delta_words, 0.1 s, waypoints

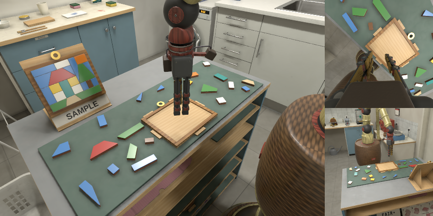R 40 404 511, 1 100 1, -7 -1 100, 41. Camera 545, -2 63 77, 100 4 0

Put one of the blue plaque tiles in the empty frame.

R left 25 down 17 near 27 ccw 6 close 9
